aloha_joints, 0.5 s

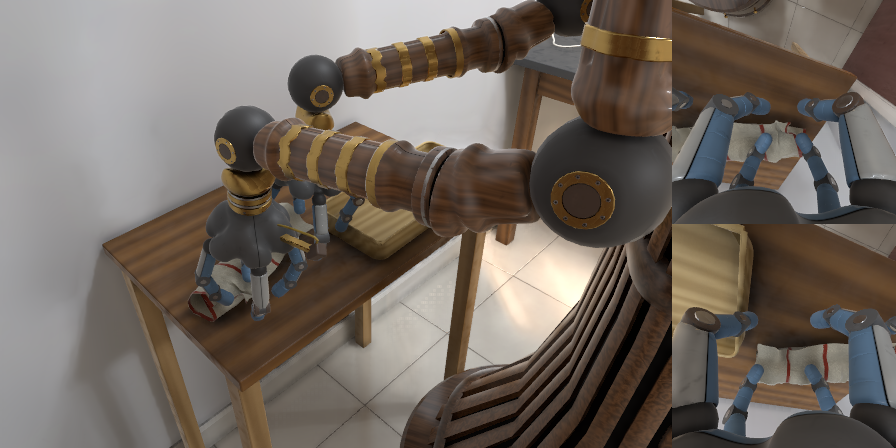R joints -70 3 34 83 -7 -80 -1, 487 41 62, 13 -2 -99, 79 61 9, 104, tips 0 -61 179, 62 0 179, 0 62 179, -61 0 179. L joints -62 -13 47 94 9 -77 -37, 503 217 60, 12 -2 -99, -61 79 -9, 60, tips 0 40 179, 39 0 179, 0 -40 179, -40 0 179. Torso joints 687. Base. Camera 124 756 679, 31 -73 -61, -93 -37 -4
[-1.086, -0.231, 0.814, 1.632, 0.148, -1.348, -0.637, 0.31, 0.000, 0.040, 0.179, 0.039, 0.000, 0.179, 0.000, -0.040, 0.179, -0.040, 0.000, 0.179, -1.230, 0.045, 0.601, 1.450, -0.115, -1.394, -0.010, 0.53, 0.000, -0.061, 0.179, 0.062, 0.000, 0.179, 0.000, 0.062, 0.179, -0.061, 0.000, 0.179, 0.687, 0.000, 0.000, 0.000]

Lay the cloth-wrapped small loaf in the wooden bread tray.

[-1.070, -0.263, 0.800, 1.694, 0.174, -1.401, -0.632, 0.31, 0.000, 0.039, 0.179, 0.039, 0.000, 0.180, 0.000, -0.040, 0.179, -0.040, 0.000, 0.179, -1.234, 0.027, 0.584, 1.517, -0.092, -1.466, 0.002, 0.53, 0.000, -0.061, 0.179, 0.062, 0.000, 0.179, 0.000, 0.062, 0.179, -0.062, 0.000, 0.179, 0.687, 0.000, 0.000, 0.000]
